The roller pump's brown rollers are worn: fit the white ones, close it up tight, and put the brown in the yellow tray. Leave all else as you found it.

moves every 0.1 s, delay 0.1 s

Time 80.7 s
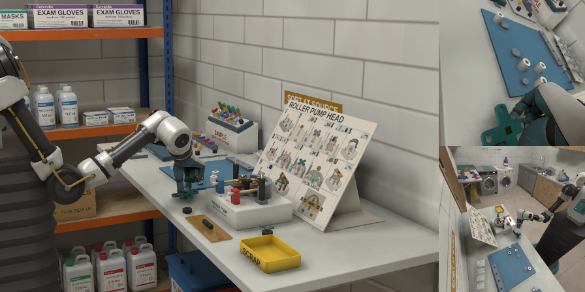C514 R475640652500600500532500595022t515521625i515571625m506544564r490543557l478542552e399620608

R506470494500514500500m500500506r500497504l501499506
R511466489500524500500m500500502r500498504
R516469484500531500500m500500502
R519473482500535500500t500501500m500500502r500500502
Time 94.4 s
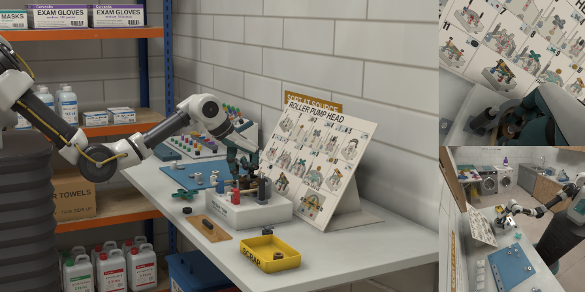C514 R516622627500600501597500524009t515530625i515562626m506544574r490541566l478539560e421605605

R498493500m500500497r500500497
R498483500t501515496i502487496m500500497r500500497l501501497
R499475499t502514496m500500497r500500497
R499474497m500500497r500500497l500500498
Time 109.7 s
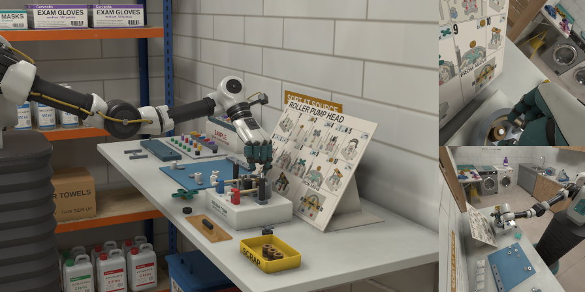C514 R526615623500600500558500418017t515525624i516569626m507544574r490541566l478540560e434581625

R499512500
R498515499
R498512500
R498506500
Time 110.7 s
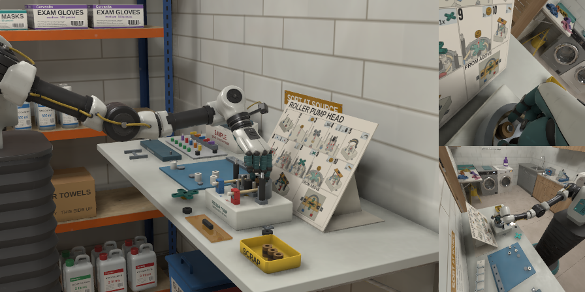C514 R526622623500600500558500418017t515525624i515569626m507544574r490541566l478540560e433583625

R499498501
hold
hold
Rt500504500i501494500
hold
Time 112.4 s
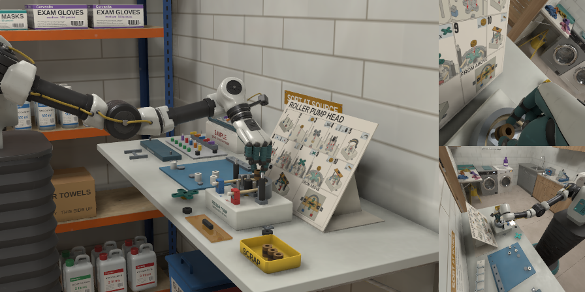C514 R526614623500600500558500419008t515530624i516560625m507544569r490540561l479540555e434581625

R486476464500489500500m500500497r500501497l500500498
R484482451500484500500
R485490443500480500500m500500497r500501498l500501498
R490498439500478500500
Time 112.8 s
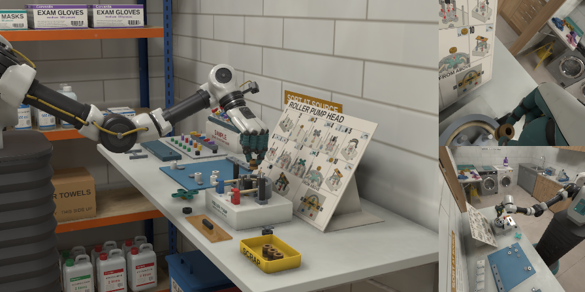C514 R521605609500600500570500428008t515530624i516560625m507544565r490541558l479540553e432590614

R495504439500476500500
R500510439500475500500m500501499r499501499l500501499
R504516442500475500500
R508524446500477500500
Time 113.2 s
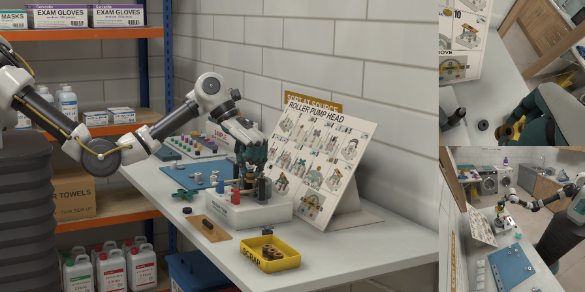C514 R519607584500600500590500456008t515530624i515560625m507544563r490542557l478541551e427598585

R508531450500479500500
R507535458501483500500
R504534468501487499500
R502528479500492499500
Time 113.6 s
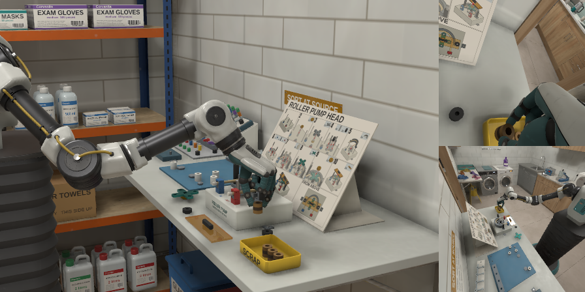C514 R522620563499600500599501486008t515530624i515560625m507545563r490542556l478542551e421595562

R500519488500496499500
R499508496
hold
hold
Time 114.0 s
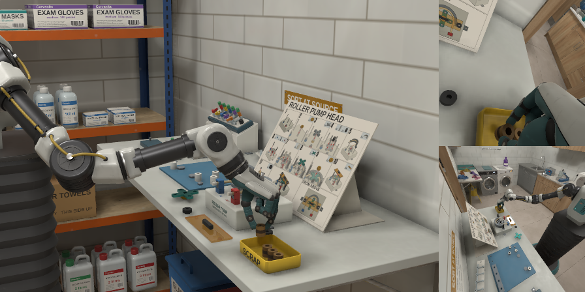C514 R523629556500600500600500494008t515530624i515560625m507545563r490542556l478542551e419594558

hold
R500508501
R500517500
R500522500
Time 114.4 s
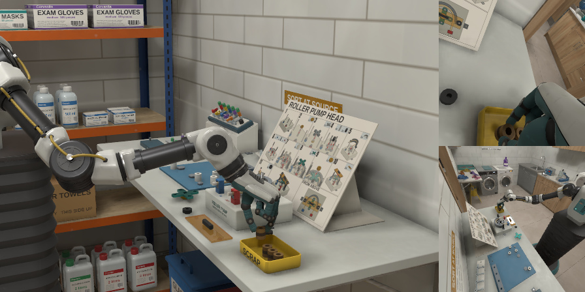C514 R523632556500600500600500493008t515530624i515560625m507545563r490542556l478542551e419595559

R499519500
R498512501
hold
hold
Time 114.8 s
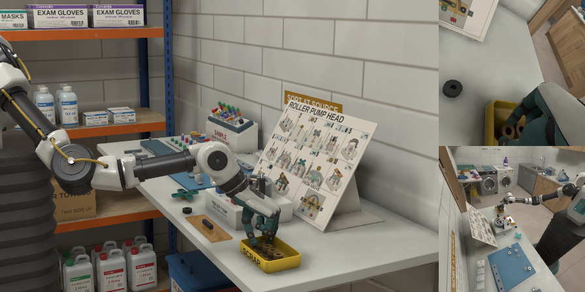C514 R523639556500600500600500494008t515530624i515560625m507545563r490542556l478542551e418597561

Rt501511497i502489497r500501500
R499498501t500504499i500496499
Rt500499500i500501500r500499500
Rt500497500i500503500r500499500
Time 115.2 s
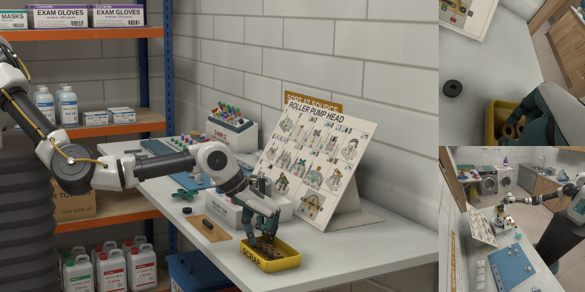C514 R523639556500600500600500493009t515530624i515561626m507545563r490543556l478542551e418597561

Rt500495500i500504500
Rt500494500i500507499m500498503r500500503l500499504
Rt500498500i500505500m500499503r500499503l500499503
Rm499499509r500499507l501498505
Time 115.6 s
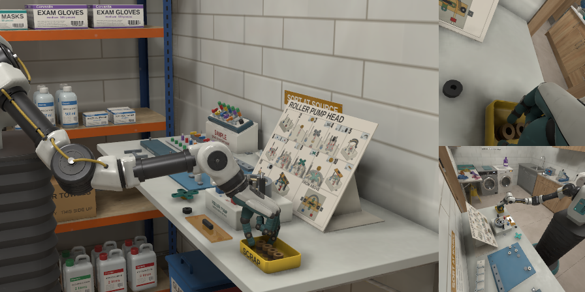C514 R523639556500600500600500493017t515524624i515567625m507544565r490541558l478541553e418597561

R498496501m499499507l500500503
R498488500m500500503r500500504l500500503
R499479500m500500502r500500502
R499470502m500500502r500500502l501500502
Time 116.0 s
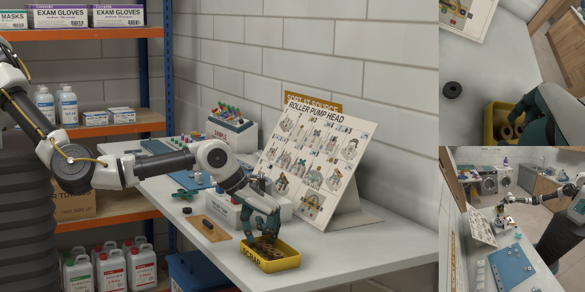C514 R523636556500600500600500493017t515525624i515569626m506543571r490540564l478540557e418597561

R497464506500502500500
R494456517500505500500m500501502
R491449529500508500500l500499501
R488450542500510500500
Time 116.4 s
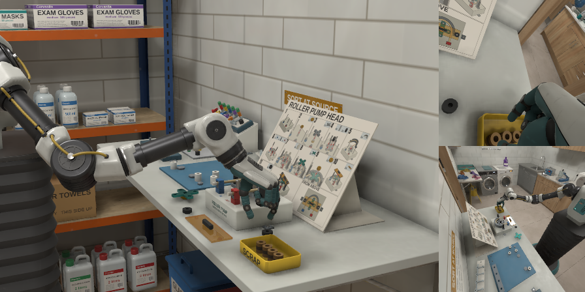C514 R522621560500600500599500489017t515525624i515569626m506543574r490540566l479540559e419594559

R486453551500512501500
R484461558500513501500
R483466562500514501500
R482472563500514501500
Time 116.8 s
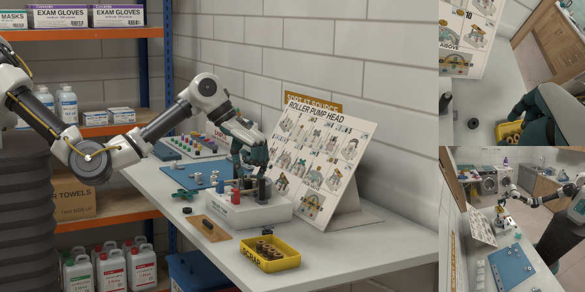C514 R517603581501600500596499471017t515525624i515569626m506544574r490540566l478539559e425597574

R482476564500513500500
R482482563500511500500
R482487561500509501500
R485493548499506501500
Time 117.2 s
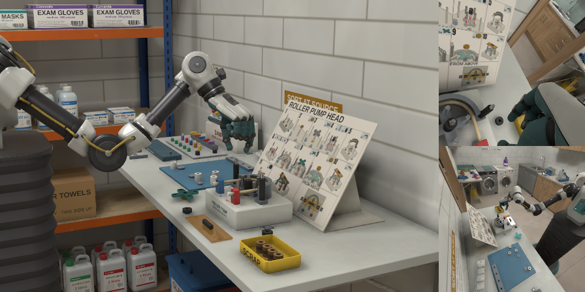C514 R510595607501600501589499455017t515525624i515569626m506544574r490540566l478539559e428598603

R490497532499504500500
R495499516
hold
hold
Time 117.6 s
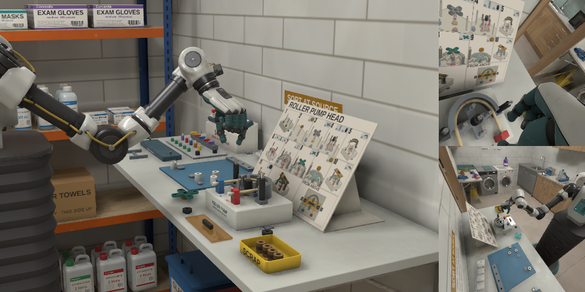C514 R507594619501600499587499450017t515525624i515569626m506544574r490540566l478539559e426597618

hold
hold
hold
R498499502
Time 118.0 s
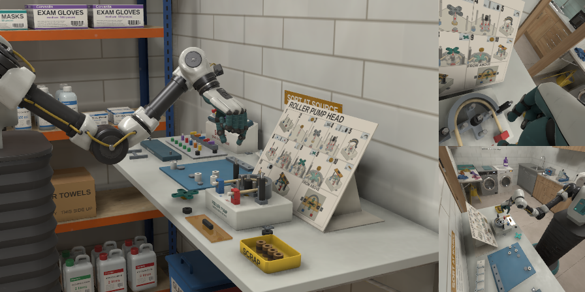C514 R507594619500600500587499450017t515525624i515569626m506544574r490540566l478539559e426596619

hold
hold
hold
B500501501
B501509508
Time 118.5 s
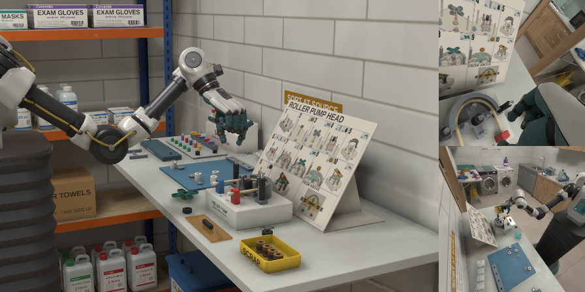C514 R507594619500600500587500451017t515525624i515569626m506544574r490540566l478539559e426597619

B503523520
R497497505500500500500 B505538533
B506549542
B506554546
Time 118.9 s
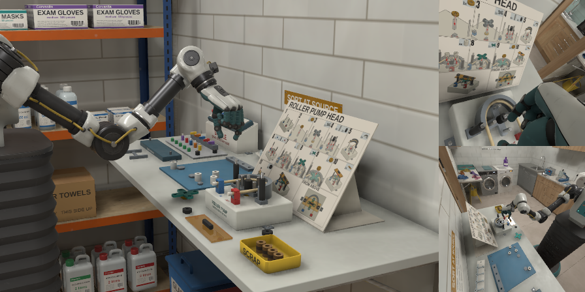C514 R505594641500600501590500457017t515525624i515569626m506544574r490540566l478539559e423596632

B506550543
B505540536
B503526524
hold
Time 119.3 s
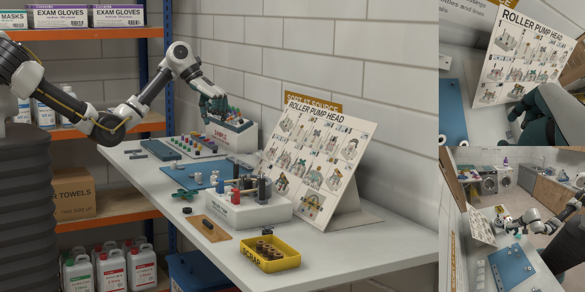C514 R496594679500600499594499467017t515525624i515569626m506544574r490540566l478539559e417597661

hold
hold
hold
hold
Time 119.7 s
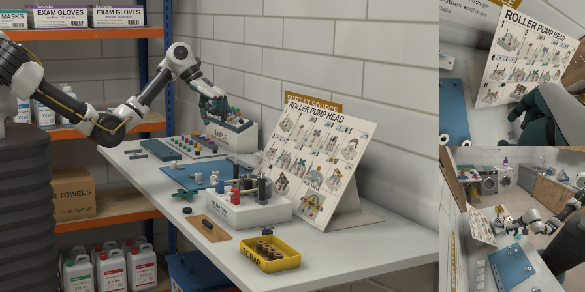C514 R496594679500600501595500468017t515525624i515569626m506544574r490540566l478539559e416597664

hold
hold
hold
hold
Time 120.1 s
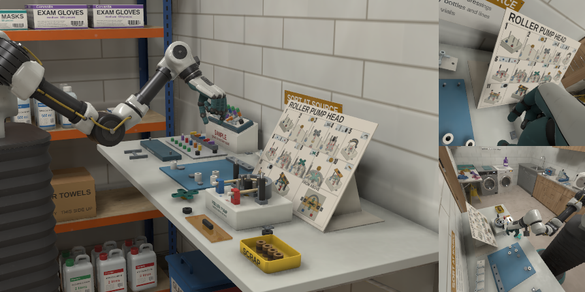C514 R495594682500600500595500468017t515525624i515569626m506544574r490540566l478539559e415596665

hold
R498507501
R497519502
R497537502
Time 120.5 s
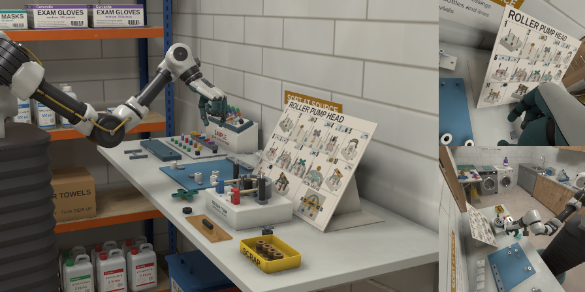C514 R496597681500600500595500468017t515525624i515569626m506544574r490540566l478539559e415597664

R497550501
R498558501
R498556501
R498544501
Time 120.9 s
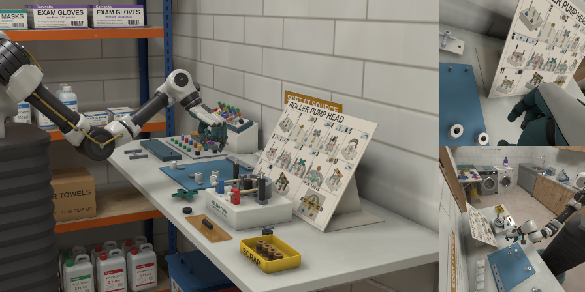C514 R495618682500600500595500468017t515525624i515569626m506544574r490540566l478539559e408606660

R498529500
R498513500
hold
hold
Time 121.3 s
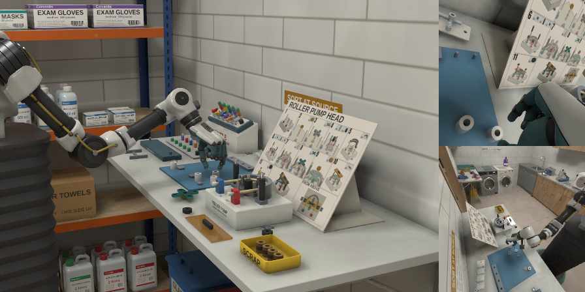C514 R495629682500600500595500468017t515525624i515569626m506544574r490540566l478539559e404610657

hold
hold
R499498500
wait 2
R500506500500503500500t500498500i500502499
R500514500500506500500
R499519501
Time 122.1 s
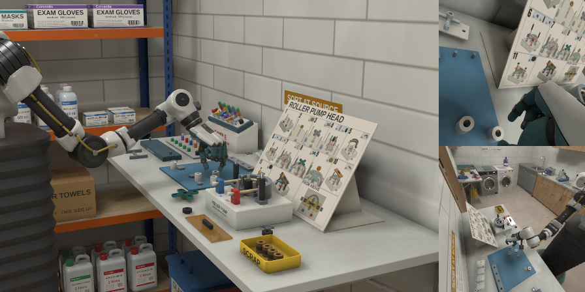C514 R495631681500600500594500466018t515524624i516570625m506544574r490540566l478539559e404610657

R499518501500502500500i499500500
R498511500
hold
hold
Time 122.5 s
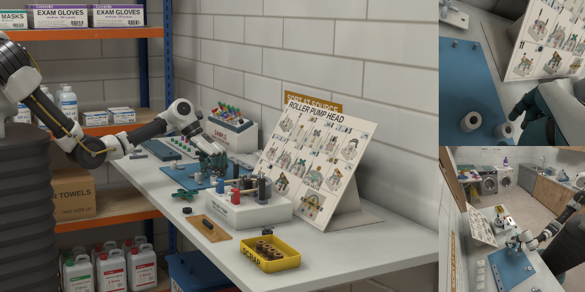C514 R495638682500600500593500463020t515523624i515571625m506544574r490540566l478539559e403611657

hold
Rt500502500i500498500
R499498501t500504500i500497500m500500499l501500500
Rt500502500m500499500
R499498501t500504500i500497500m500500499
Rt500499500i500501500m500500501
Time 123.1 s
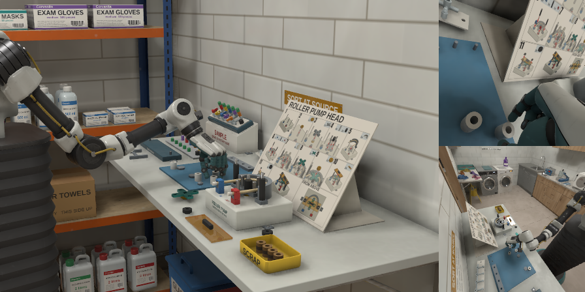C514 R495638682500600500593500463015t515526624i515568625m506543574r490540566l479539559e402611657

Rt500505499i501496499m500501500
Rt500498500i500501500m500500501
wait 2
Rt500504500i500497500
Rt500504500
Rt500504500
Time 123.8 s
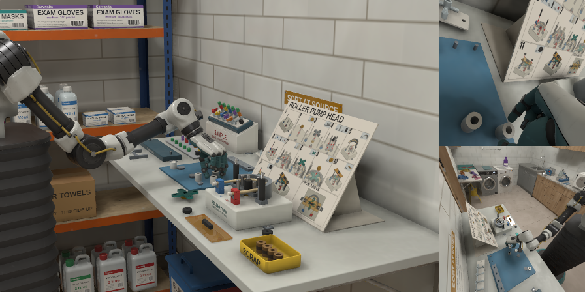C514 R495638682500600500593500463015t515526624i515568625m506543574r490540566l479539559e402611658

Rt500503500i500497500
Rt500503500i500497500
Rt500503500i500497500
Rt500501500i500499500
Rt500506498i500494498m500500498r500500499l500500499
Rt501511496i502489496m500500497r500500497l500500497
Rt501513496i502487496m500500497
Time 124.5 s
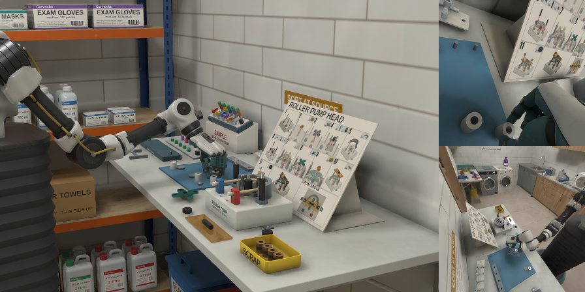C514 R495638682500600500593500463007t515532624i515563625m507543573r490540565l479539559e403611657

R500492499m500500497r500500497l501501497
R501481497500502500500m500500497r500500497
R509469489500505500500m500500497l501501498
R521462477500510500500m500500497r500500497l500500498
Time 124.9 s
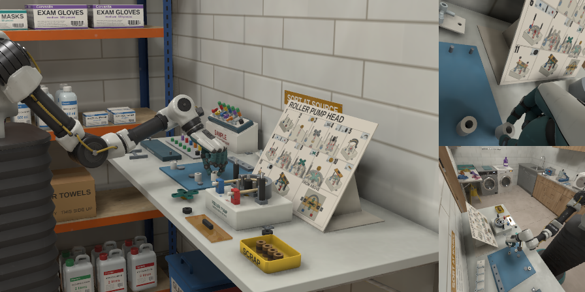C514 R496633681500600500592500461006t515532624i516563625m507544569r490540561l479540555e404610658

R533461464500515500500
R538465455499518500500m500500497r500501497l500500498
R538470449499520500500
R535474444500522499500m500500497r500501498l500501498
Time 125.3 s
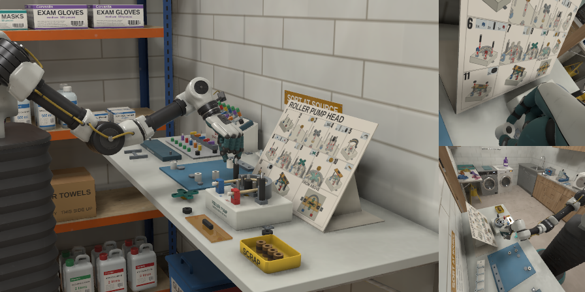C514 R510619665499600500581500442006t515532624i516563625m507544566r490541558l479540553e417600654

R530478440500522499500
R525481437500521500500
R519485438499518500500m500501499r499501499l500501500
R513490443499514499500
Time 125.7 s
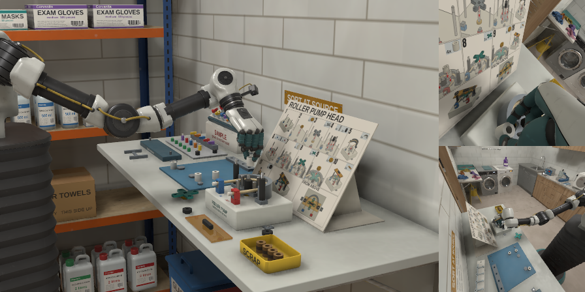C514 R523611639499600500560501420006t515532624i516563625m507544564r490541557l478541551e430586646

R508496456500509499500
R504503474500505499500
R501507490
R499506497
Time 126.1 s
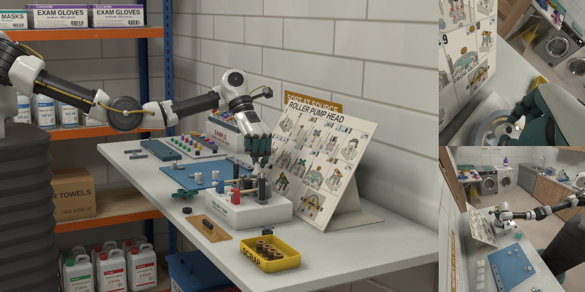C514 R526611623500600500550500413007t515532624i516563625m507545563r489542556l478542551e434580638

hold
hold
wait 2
R497501501
R497503502
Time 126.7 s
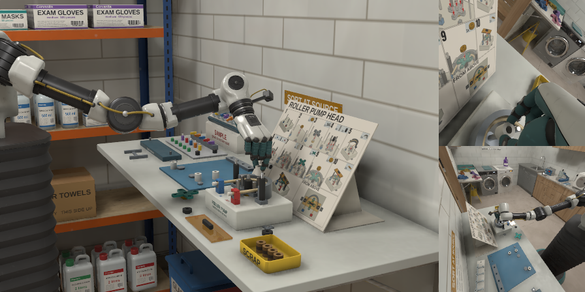C514 R526613623500600500550500413007t515532624i516563625m507545563r489542556l478542551e434581638

R497505502
R497504500
R498502500
hold
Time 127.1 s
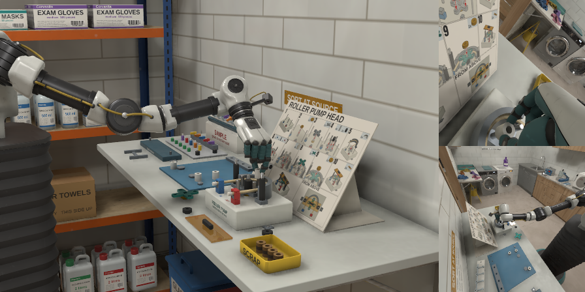C514 R526615623500600500550500413007t515532624i516563625m507545563r489542556l478542551e433582638

hold
hold
R498505500
R498511500
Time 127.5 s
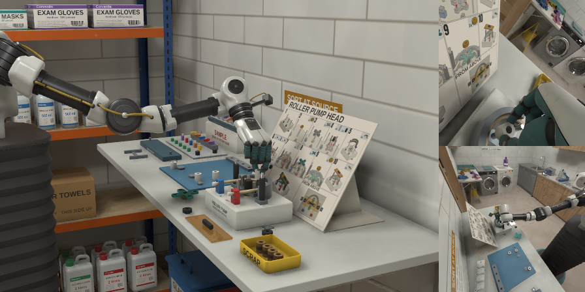C514 R526616623500600500550500413007t515532624i516563625m507545563r489542556l478542551e434582638

R497514500
R498512500
R498507500
hold
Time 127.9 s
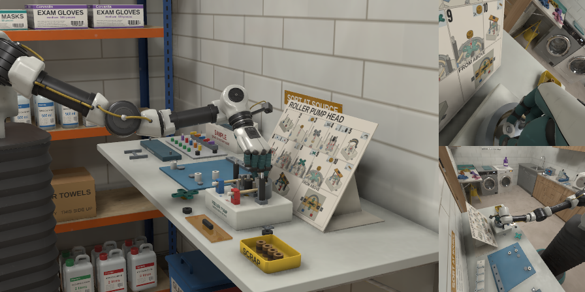C514 R526622623500600500550500413007t515532624i516563625m507545563r489542556l478542551e433584638

hold
hold
R498499500
Rt501506498i501494498
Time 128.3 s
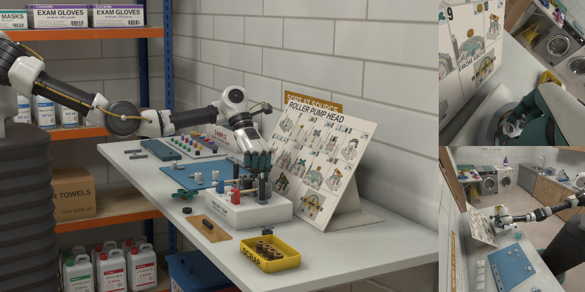C514 R526622623500600500550500413007t515532624i516563625m507545563r489542556l478542551e433584638

R498498500t499500500i500500501
Rt500498500i500502500
Rt500496500i500503500
Rt500497500
Rt500497500m500500501r500500501
